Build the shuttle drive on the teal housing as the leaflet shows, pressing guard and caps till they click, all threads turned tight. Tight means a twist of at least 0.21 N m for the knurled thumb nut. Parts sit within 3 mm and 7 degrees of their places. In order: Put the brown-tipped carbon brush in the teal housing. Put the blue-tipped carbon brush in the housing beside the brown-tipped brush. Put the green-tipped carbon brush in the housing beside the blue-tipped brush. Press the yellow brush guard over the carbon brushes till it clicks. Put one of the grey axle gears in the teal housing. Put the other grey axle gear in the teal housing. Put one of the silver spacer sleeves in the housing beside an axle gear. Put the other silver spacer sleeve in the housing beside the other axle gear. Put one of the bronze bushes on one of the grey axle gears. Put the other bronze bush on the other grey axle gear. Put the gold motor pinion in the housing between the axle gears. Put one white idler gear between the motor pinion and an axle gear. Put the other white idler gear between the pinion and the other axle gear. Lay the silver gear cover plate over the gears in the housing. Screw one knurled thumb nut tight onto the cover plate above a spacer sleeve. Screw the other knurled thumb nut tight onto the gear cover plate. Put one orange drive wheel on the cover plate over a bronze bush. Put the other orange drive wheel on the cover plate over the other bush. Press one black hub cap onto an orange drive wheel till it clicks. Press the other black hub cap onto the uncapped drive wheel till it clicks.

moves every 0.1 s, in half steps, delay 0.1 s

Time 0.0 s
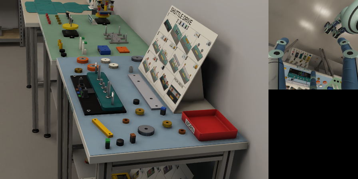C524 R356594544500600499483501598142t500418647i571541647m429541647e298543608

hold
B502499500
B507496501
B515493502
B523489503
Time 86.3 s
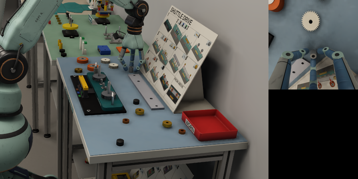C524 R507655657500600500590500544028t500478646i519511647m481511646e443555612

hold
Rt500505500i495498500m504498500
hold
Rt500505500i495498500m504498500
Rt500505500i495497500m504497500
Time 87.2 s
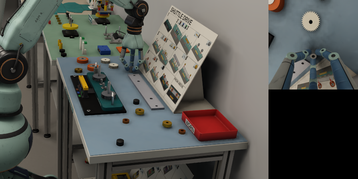C524 R507654657500600500590500544014t500486647i513507648m486508647e443555612

Rt500511494i485491490m515492491
Rt500513493i484491490m516491490
R500492500t500512494
R502478501t500511494
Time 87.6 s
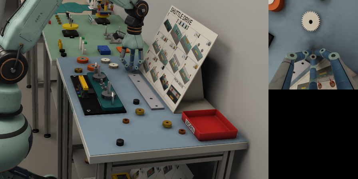C524 R507654657500600500590500544011t500487646i511506646m487508646e443555612

R501454496
R496430488
R495418469
R491426443
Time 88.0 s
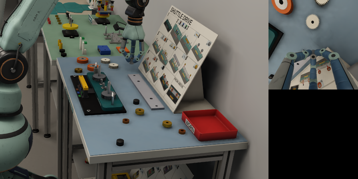C524 R506640654500600500590500544011t500487646i511506646m487508646e438551608

R488444420
R484468405
R484486398
R482496397i484493492m515490491
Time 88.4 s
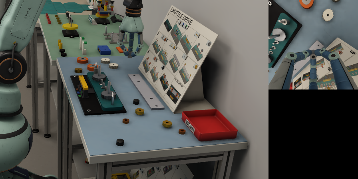C524 R504632637500600500590500544011t500487646i511506646m487508646e431546600

R482500397
R483500395
R483500395
R482500397
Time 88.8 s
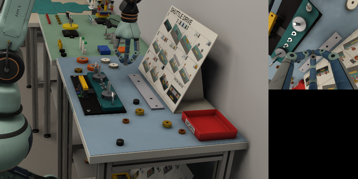C524 R500632614500600501590500544011t500487646i511506646m487507646e421542594

R482500397
R483500395
R485502396
R484502398
